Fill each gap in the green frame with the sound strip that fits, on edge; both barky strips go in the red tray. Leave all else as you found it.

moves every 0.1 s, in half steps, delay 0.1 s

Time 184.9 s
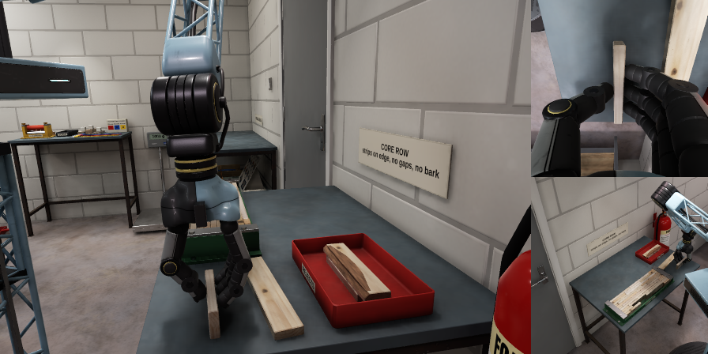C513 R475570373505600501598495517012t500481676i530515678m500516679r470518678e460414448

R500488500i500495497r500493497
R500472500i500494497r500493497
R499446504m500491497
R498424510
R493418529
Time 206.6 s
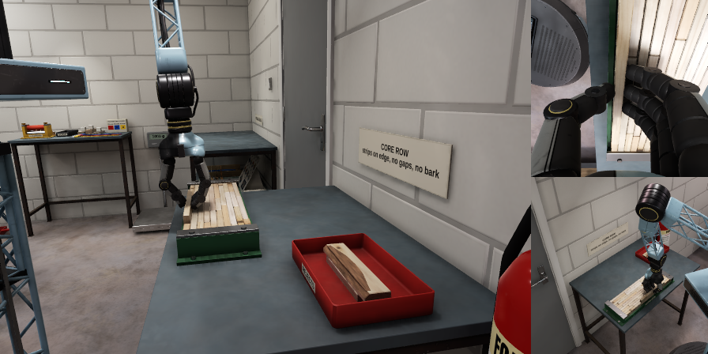C513 R445564471504600501598496519010t500482675i530516678m500516678r470515678e416388508

hold
Rt500512496i500492497r500491497
Rt500509497i500494498m500495498r500493498
Rt500503499i500498499m500498499r500498499
R500500498t500500499i500501500m500501500r500501500
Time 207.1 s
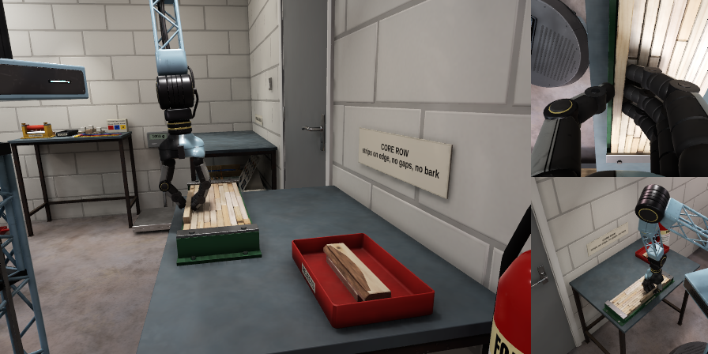C513 R445564471504600501598496519010t500482676i530516678m500516678r470515678e416388508

hold
R500496500t500499500i500501500m500501500r500501500
R500484500t500499500i500501500m500501500r500501500e490484498
R500470500t500497500i500503500m500503500r500503500e486470488
R498458500t500493500i500506500m500507500r500508500e483456479
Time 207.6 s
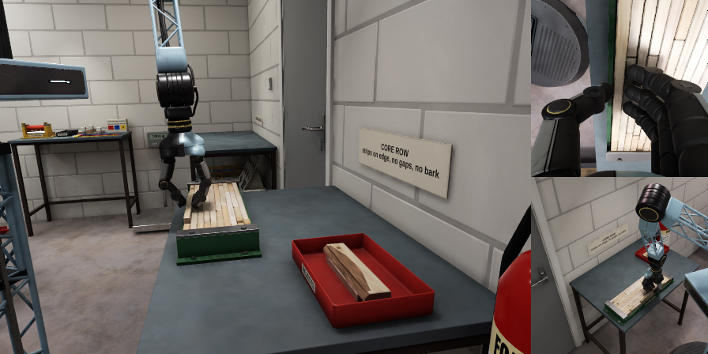C513 R445562471504600501598496518014t500480676i530518678m500517678r470517678e415387508

R499456498t500490500i500509500m500510500r500511500
R499472498t500489500i500511500m500511500r500512500
R500490500t500488500i500512500m500512500r500512500
Rt500490500i500510500m500510500r500509500
Rm500506500
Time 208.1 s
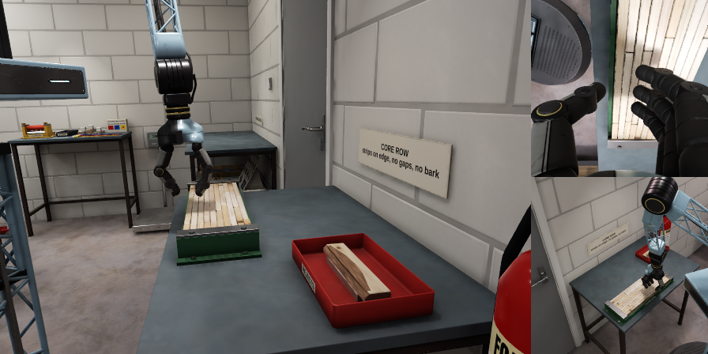C513 R445555471504600501598496518042t500467676i530532678m500532678r470532679e412379504

hold
R500496500t500499500
R506478501501500496500t500496500i500503500m500504500r500504500
R513456505502500490500t500493500i500507500m500507500r500507500e469464492
R526446511507500481500t500490500i500510500m500510500r500510500e450468510
